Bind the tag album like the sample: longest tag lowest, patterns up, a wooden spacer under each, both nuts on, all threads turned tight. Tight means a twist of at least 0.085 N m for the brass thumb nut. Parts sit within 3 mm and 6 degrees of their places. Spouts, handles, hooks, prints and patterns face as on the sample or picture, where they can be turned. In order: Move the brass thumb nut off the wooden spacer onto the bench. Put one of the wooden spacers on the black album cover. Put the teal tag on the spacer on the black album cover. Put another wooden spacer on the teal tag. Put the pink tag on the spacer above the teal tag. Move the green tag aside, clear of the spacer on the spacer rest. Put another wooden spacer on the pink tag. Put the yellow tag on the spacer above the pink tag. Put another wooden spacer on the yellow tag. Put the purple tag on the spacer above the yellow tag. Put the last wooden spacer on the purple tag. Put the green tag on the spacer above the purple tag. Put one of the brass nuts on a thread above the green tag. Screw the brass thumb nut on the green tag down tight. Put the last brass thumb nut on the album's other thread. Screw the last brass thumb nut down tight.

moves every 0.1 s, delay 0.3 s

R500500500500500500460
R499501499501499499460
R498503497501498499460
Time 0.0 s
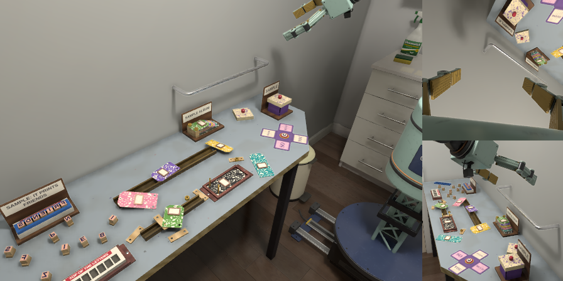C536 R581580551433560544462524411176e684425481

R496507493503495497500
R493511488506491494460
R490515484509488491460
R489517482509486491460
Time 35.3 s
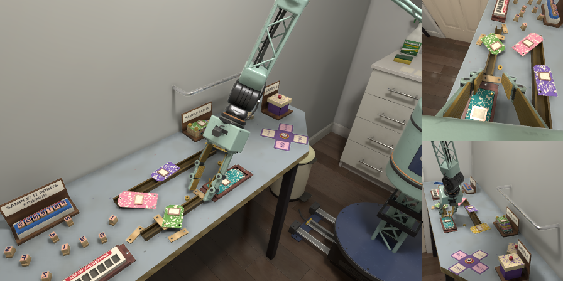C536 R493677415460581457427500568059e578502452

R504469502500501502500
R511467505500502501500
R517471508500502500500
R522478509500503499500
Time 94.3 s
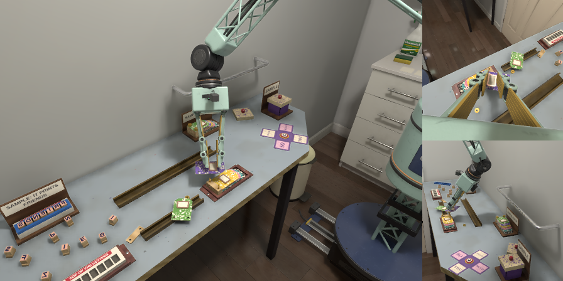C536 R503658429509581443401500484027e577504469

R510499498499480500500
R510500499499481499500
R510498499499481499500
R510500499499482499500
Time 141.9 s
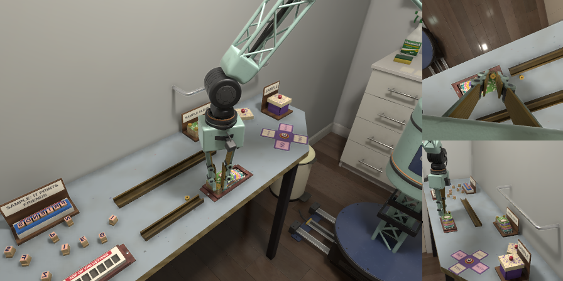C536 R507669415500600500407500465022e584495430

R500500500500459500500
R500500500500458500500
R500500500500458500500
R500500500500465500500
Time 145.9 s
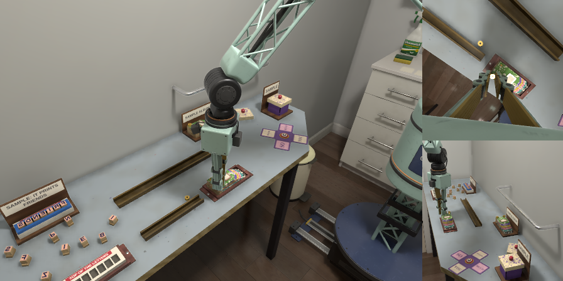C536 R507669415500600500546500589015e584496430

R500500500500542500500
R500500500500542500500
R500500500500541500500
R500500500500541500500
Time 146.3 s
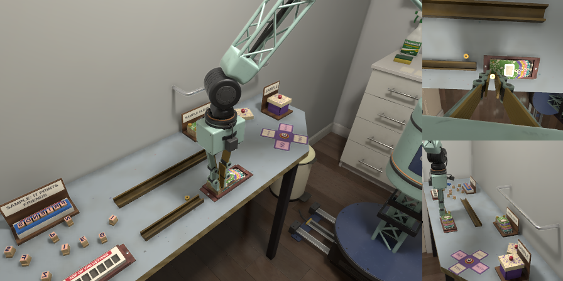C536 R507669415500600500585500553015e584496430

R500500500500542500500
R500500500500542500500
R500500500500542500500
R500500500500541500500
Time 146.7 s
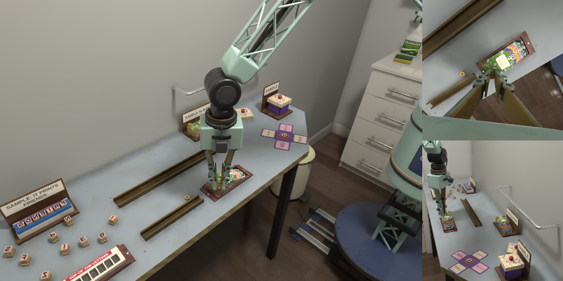C536 R507669415500600500600500495015e584496430

R500500500500541500500
R500500500500542500500
R500500500500542500500
R500500500500533500500
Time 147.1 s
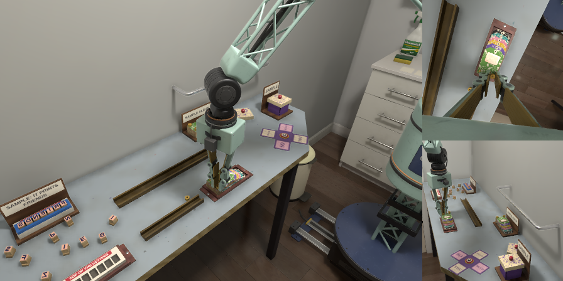C536 R507669415500600500579500438015e584496430

R500500500500516500500
hold
hold
R500500499500500500510
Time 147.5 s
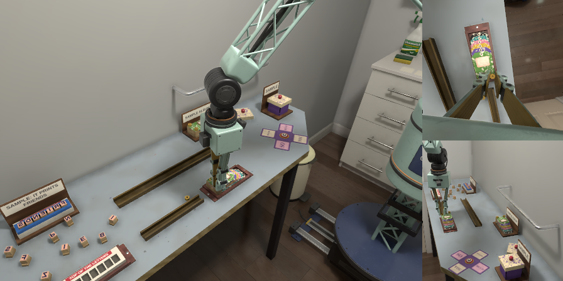C536 R507669415500600500538500407015e584496430

R500500499500500500507
hold
hold
R500500501500497500500
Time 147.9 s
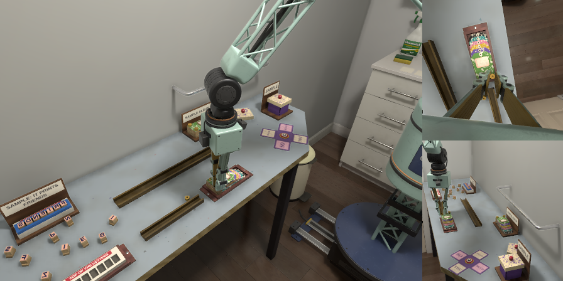C536 R507669415500600500537500407015e584496430

R500500501500483500500
R500500500500468500500
R500500500500460500500
R500500500500458500500
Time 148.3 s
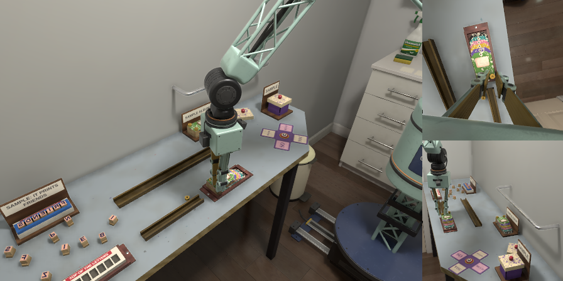C536 R507669415500600500546500411022e584496430

R500500500500458500500
R500500500500459500500
R500500500500459500500
R500500500500458500500
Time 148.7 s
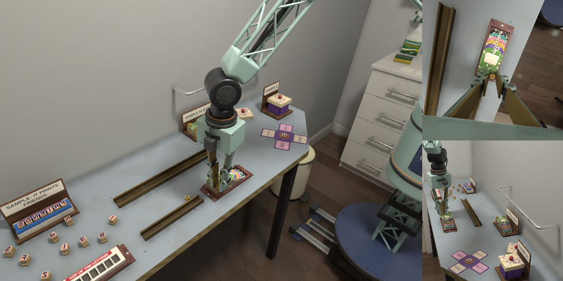C536 R507669415500600500588500453022e584495430

R500500500500458500500
R500500500500459500500
R500500500500459500500
R500500500500459500500
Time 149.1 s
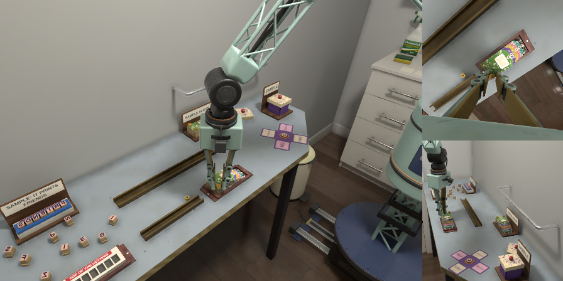C536 R507669415500600500600500505022e584495430

R500500500500458500500
R500500500500458500500
R500500500500459500500
R500500500500459500500
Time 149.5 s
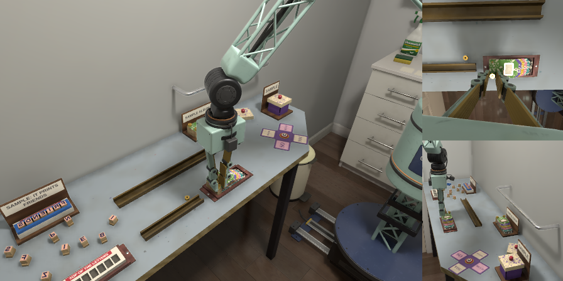C536 R507669415500600500579500561022e584495430

R500500500500458500500
R500500500500458500500
R500500500500458500500
R500500500500459500500
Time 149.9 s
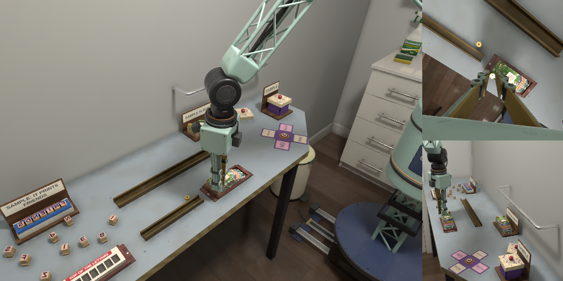C536 R507669415500600500522500598022e584496430

R500500500500459500500
R500500500500459500500
R500500500500458500500
R500500500500458500500
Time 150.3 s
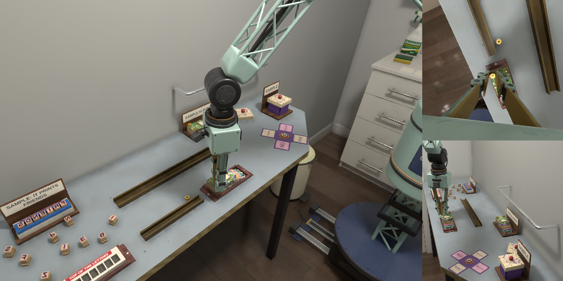C536 R507669415500600500469500595022e584496430

R500500500500459500500
R500500500500459501500
R500500500500459501500
R500499500500458500500
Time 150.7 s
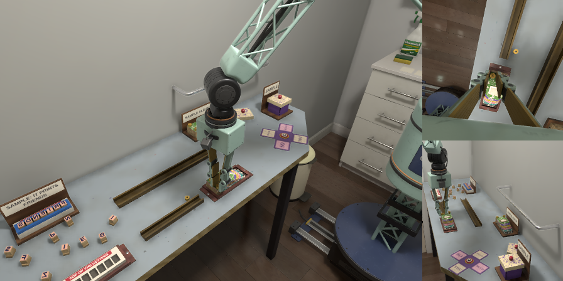C536 R507669415501600500416501554022e584496430

R500500500500458500500
R500500500500459500500
R500500500500459500500
R500500500500458500500
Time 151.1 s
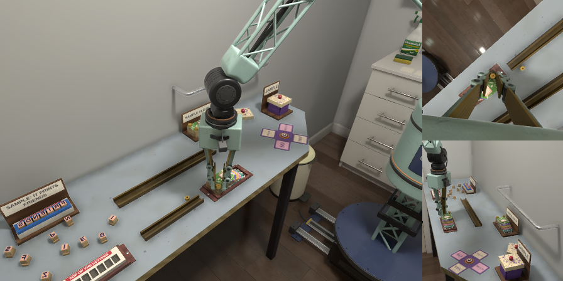C536 R507669415500600500400500502022e584495430

R500500500500458500500
R500500500500459500500
R500500500500459500500
R500500500500459500500
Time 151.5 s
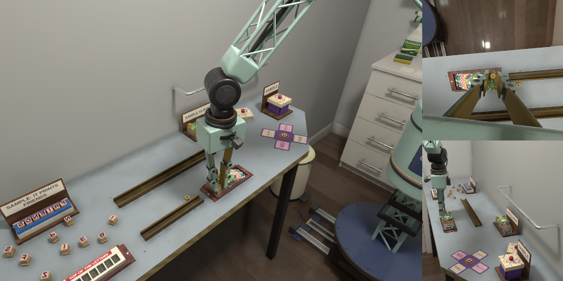C536 R507669415500600500417500444022e584496430

R500500500500458500500
R500500500500463500500
R500500500500479500500
hold
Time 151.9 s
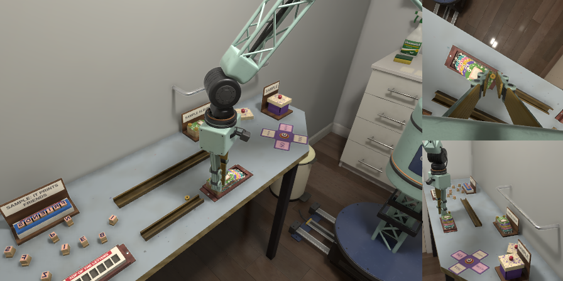C536 R507669415500600500471500404022e584496430

hold
R500500500500500500487
hold
hold
hold
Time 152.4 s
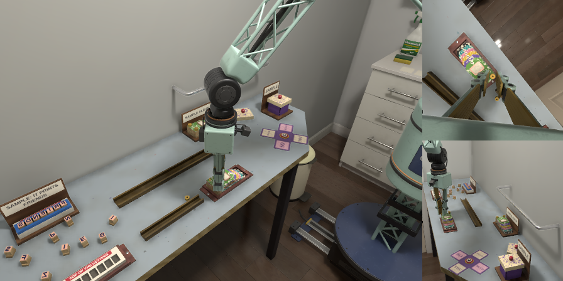C536 R507669415500600500489500401022e584496430

hold
hold
R500500500500506500500
R500500500500521500500
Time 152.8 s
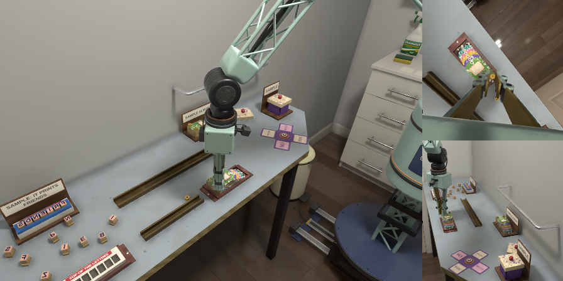C536 R507669415500600500490500401015e584496430

R500500500500534500500
R500500500500540500500
R500500500500541500500
R500500500500541500500
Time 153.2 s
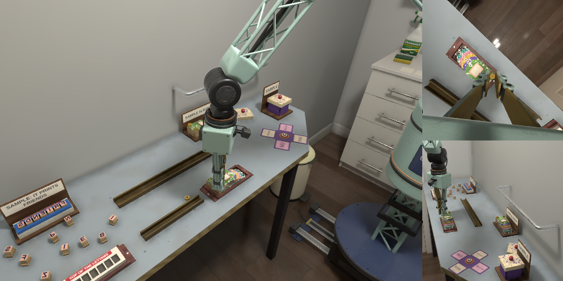C536 R507669415500600500470500405015e584496430

R500500500500541500500
R500500500500541500500
R500500500500541500500
R500500500500541500500
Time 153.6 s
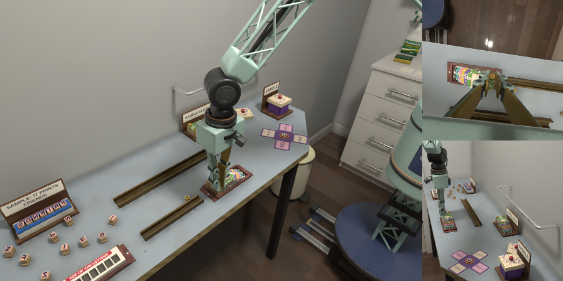C536 R507669415500600500417500444015e584496430

R501500500500542500500
R501500500500544500500
R501500501500544500500
R501500501500543499500
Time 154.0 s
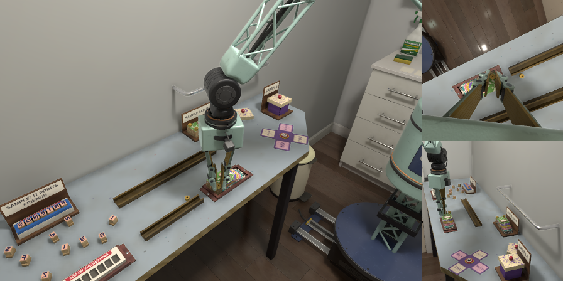C536 R507669415500600500400500499016e584496430

R501500500500542499500
R501500500500542500500
R501500500500543500500
R502500500500543500500
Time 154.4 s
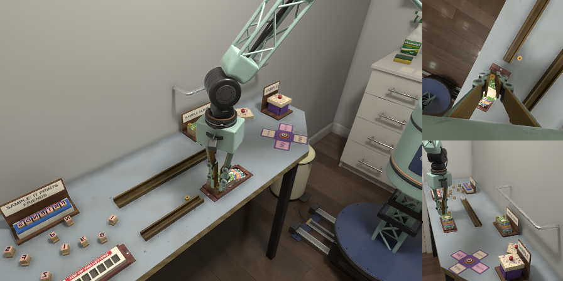C536 R507669415500600500418500557015e584496430

R502501500500531499500
R501501500500514499500
R501500500500504499500
hold
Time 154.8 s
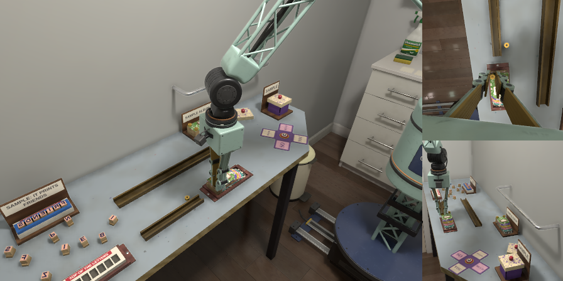C536 R507669415499600500456500590015e584495430

hold
R500500500500511500500
R500500500500522500500
R501500499500528500500
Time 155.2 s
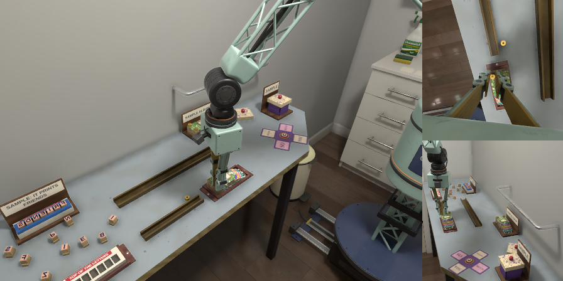C536 R507669415500600500462500593014e584495430

R500500500500498500500
hold
hold
hold
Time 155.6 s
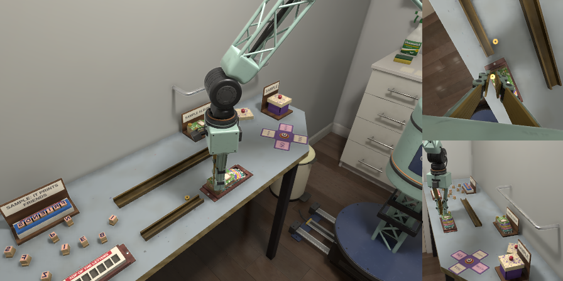C536 R507669415500600501486499599015e584495430

hold
R500500500500515500500
R500500500500529500500
R500500500500533500500
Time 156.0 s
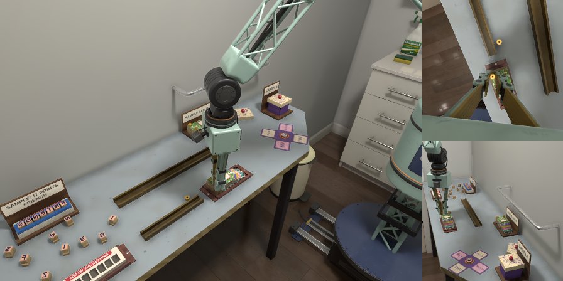C536 R507669415500600500474500596015e584496430

R500500499500530500500
R500500500500526500500
R500500500500520500510
R500500500500511500506
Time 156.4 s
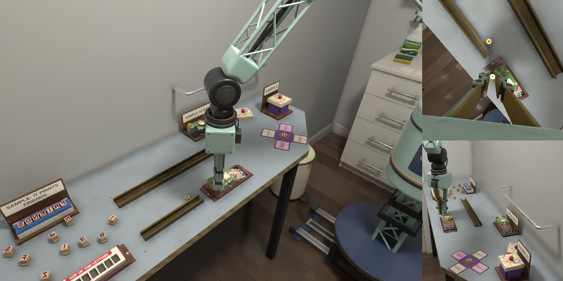C536 R507669415500600500510500600016e584496430

hold
hold
R500500500500501500500
hold
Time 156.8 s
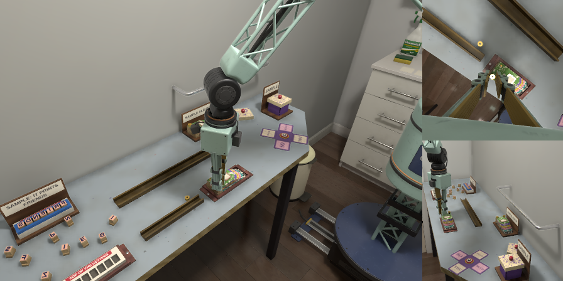C536 R507669415500600501532499595026e584496430

hold
hold
R500495500
R500490500
R498480499
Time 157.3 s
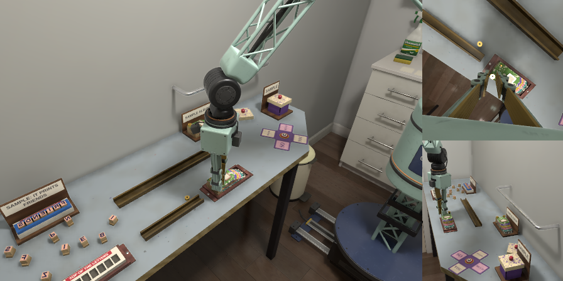C536 R507669415500600501533499594022e584496430

R494476499500502500504
R484483497500506500500
R472497496500509500500
R463513494500512500500
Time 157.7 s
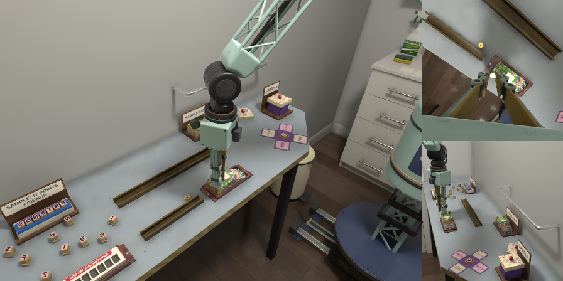C536 R506662415500600500534500594022e587492430

R458520494500514500500
R457522493499514501500
R460522493499513501500
R472518495500509502500
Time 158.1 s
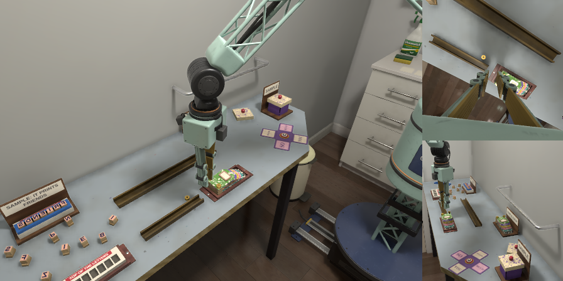C536 R492664413501600501549499587026e580503429

R483515497500505502500
R493508499
R497505500499501502500
hold
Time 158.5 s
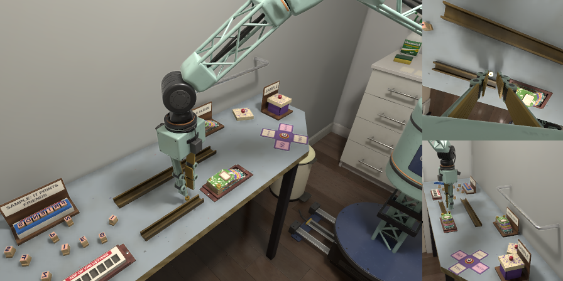C536 R480671411502600501560498580026e573516429

hold
R501502500500500501500
R501505500
R501510500500500501500
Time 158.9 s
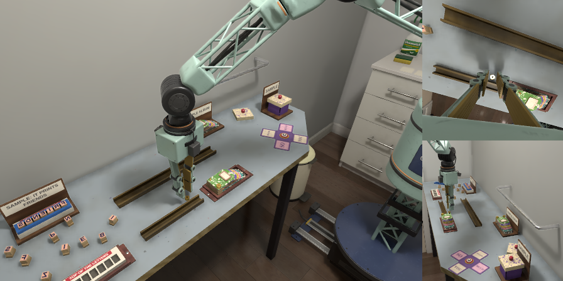C536 R479672411500600500561500579026e572518429

R500512500
R500510500500501501500
R499506500
hold
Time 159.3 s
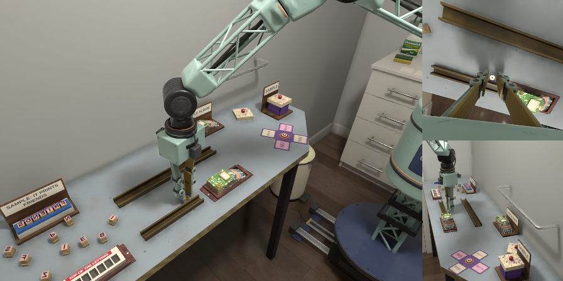C536 R479676411499600500561500579026e572519428

hold
R501500500500499500485
hold
R500500500500500500500
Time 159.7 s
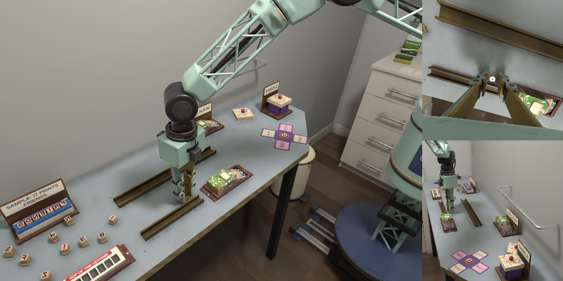C536 R479677411499600500562501579026e572520428

hold
hold
R500500500500500500493
hold
